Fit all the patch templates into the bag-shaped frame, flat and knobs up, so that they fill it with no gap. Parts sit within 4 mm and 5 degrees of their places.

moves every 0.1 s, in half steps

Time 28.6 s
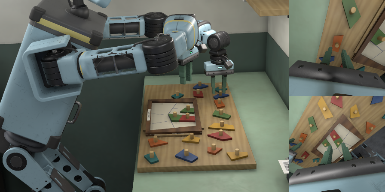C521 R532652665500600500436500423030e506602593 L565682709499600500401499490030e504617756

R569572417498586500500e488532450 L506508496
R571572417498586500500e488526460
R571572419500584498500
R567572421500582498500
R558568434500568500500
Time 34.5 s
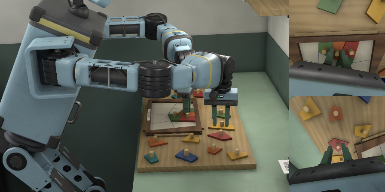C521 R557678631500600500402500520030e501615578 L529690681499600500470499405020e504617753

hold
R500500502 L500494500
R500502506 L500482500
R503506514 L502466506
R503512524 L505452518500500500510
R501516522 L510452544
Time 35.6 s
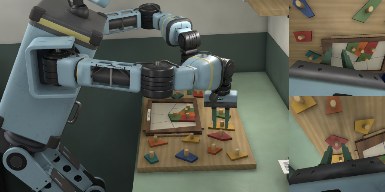C521 R557682635500600500402500520030e503617582 L536678706500600499470499405030e497610776

L529500619e461500572
L528500617e462500561
L526500607
L521500589
L514500560
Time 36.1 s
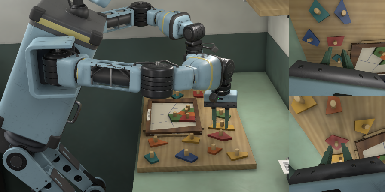C521 R557682635500600500402500520030e503617582 L544678739499600500469499405030e488611792

L509500530
hold
L500500502
hold
hold
R500502500
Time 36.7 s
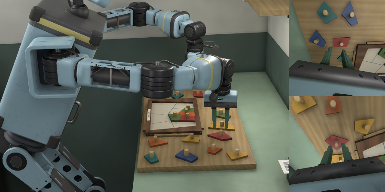C521 R557682635500600500402500520030e503617582 L545678743499600500470500405030e486611793

R500506498
R500514498
R500522498
R500530498
R500528498
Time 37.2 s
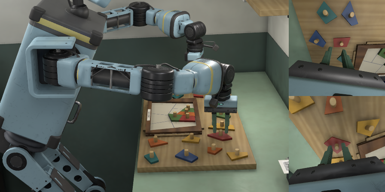C521 R557688635500600500402500520030e503619582 L545678743499600500470500405030e486611793

R500522500
R502510500
R500504500500500500482
hold
R500500500
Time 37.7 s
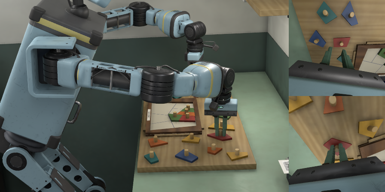C521 R557690635500600500402500520014e503621582 L545678743499600500470500405030e486611793

hold
R500498500502502500493
R500488500502502500493
R500474500500498500494
R494454508500490500500
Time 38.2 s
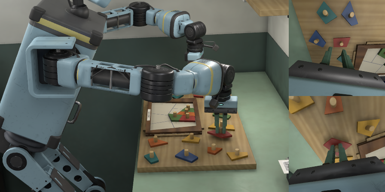C521 R557687635500600500402500520013e502619582 L545678743499600500470500405030e486611793

R485442523500478500500
R466452547500452500500e504470508
R449472570500426500500e509478520
R437488584500410500500e511490530
R431496593500402502500e516498543
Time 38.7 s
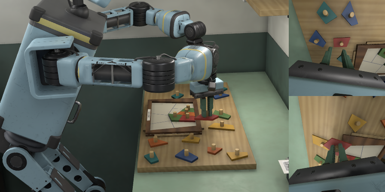C521 R545677652500600500409500459013e504613585 L545678743499600500470500405030e486611793

R430500595500400502500e516500549
R430502595500400500500e516500555
R430500597502400500500
R428500597500398502500
R430498595500398500500
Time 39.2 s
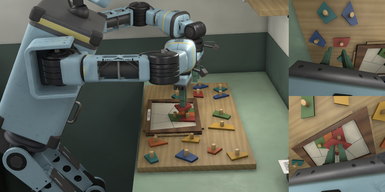C521 R525677678500600499482499402013e508614602 L545678743499600500470500405030e486611793

R430500595502400500500
R430500595502400502500
R432500595500400500500
R435504587500408500500
R443512576502420500500
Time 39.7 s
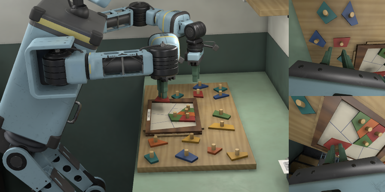C521 R508677701500600499561499421013e509615625 L545678743499600500470500405030e486611793

R462520551502444500500
R481526527500468500500
R492526510
R496522504
R500512502502500500500
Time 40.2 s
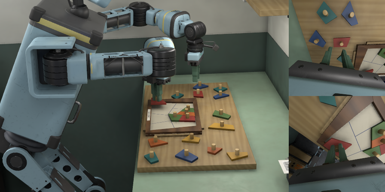C521 R503684709500600500581500441013e507619633 L545678743499600500470500405030e486611793

hold
R500500498500500500500
hold
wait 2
R504502500
R506506500
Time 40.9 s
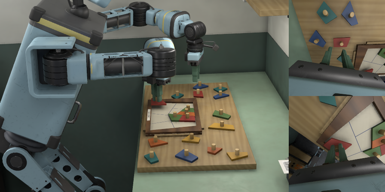C521 R503684709500600500581500441013e507619632 L545678743499600500470500405030e486611793

R504512500
R500514500
R496514504
R496510504e498498508
R498506502
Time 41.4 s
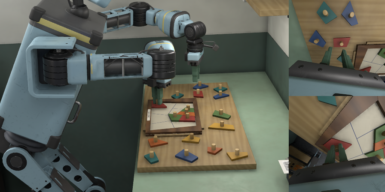C521 R503688709500600500581500441013e507620633 L545678743499600500470500405030e486611793

R500502502500500500510
R500500500500500500508
hold
R500500500
R500498500
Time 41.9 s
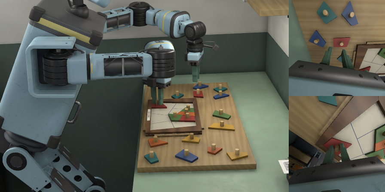C521 R503688709500600500581500441021e507620633 L545678743499600500470500405030e486611793

R500490500
R502476498
R510462492500504500500
R521454481500508500510
R544462458500518500500
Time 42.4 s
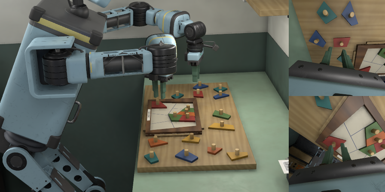C521 R506679706500600500578500438030e508616631 L545678743499600500470500405030e486611793

R568478435500530500500
R583490421500538500500
R589496415500540500500
R593500412500540500500
R593502412500540500500
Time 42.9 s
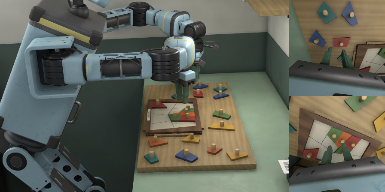C521 R527677686500600500554500416031e509614612 L545678743499600500470500405030e486611793

R593502412498542500500
R593500412498542500500
R593502412500542500500
R589506415500540500500
R577512427500534500500
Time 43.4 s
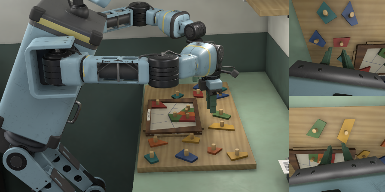C521 R554678660499600500515500401031e508615600 L545678743499600500470500405030e486611793

R562516444498526498500
R537516467498516498500
R515512485
R506506496500502500500
hold
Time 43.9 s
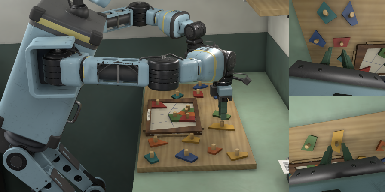C521 R561681654499600500504500400031e508618599 L545678743499600500470500405030e486611793

hold
R500502500
hold
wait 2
R498506500
R498514500
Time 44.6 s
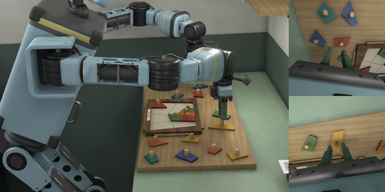C521 R561682654500600500504500400031e508618599 L545678743499600500470500405030e486611793

R498526500
R498534500
R498534500
R500524500
R500514500
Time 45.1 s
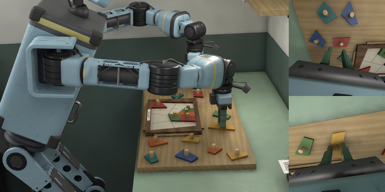C521 R561689654499600500504500400031e508622600 L545678743499600500470500405030e486611793

R500504500500500498481
R500500500
R500500500500500500500
hold
R500498500500500500493
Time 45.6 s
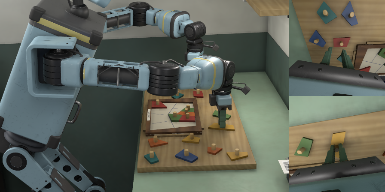C521 R561690654500600500504500400013e508622600 L545678743499600500470500405030e486611793

R500488500500500500493 L492500496
R500472500500502500494 L480500493
R490452504500506500500 L453504484
R474442511500514500500e499462484 L427508473e479496523
R447454522500532500500 L419516469500502500500e481496521
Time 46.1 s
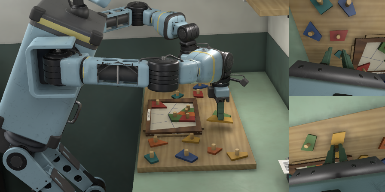C521 R560682654500600500501500400013e508617598 L537679740500600500470500405030e483611797

R421474531500548502500 L427520473
R403488538500560502500 L451520484
R394496544500566502500 L478516493
R390500546500568500500 L492510498
R390502546500568500500
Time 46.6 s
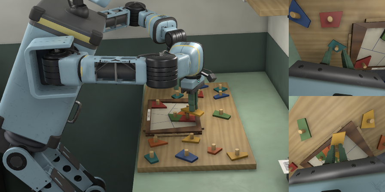C521 R533677665501600500446500416013e507613593 L524683735500600500469500405030e481612799

R390500546500568502500 L500500500
R392500544500568502500e507498526
R399506540500564502500e507498532
R411512535500556502500
R439518526500538500500
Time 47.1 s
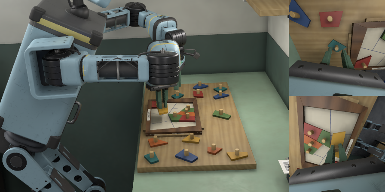C521 R505678677500600500408500460013e508614600 L524683735500600500469500405030e481612799

R466528513500522500500
R488526504
R498520502
R500512500
hold
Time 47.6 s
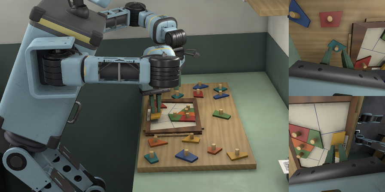C521 R501684679500600500405500469013e508617603 L524683735500600500469500405030e481612799

hold
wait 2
R502504502 L500508500
R502508504 L500516500
R500512504 L500526502
R500514502 L502532502
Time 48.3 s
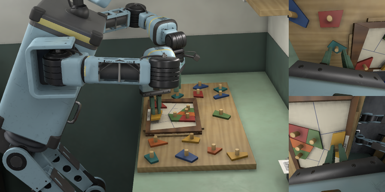C521 R501686679500600500405500469013e508618603 L524687735500600500469500405030e481614799

R498514500 L500530500
R498510500 L500524500
R498506500 L500512500
R498502500500500500510 L500504500500500500481
R498500500500500500508
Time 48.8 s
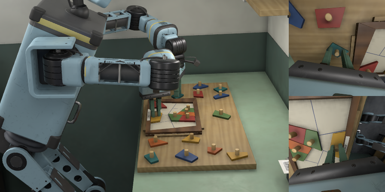C521 R500688679500600500405500469019e508620604 L524692736500600500469500405022e482616798

hold
hold
R500498498 L500498500500500500493
R500490498 L500488500500500500493
R500478498 L500472498500498500494
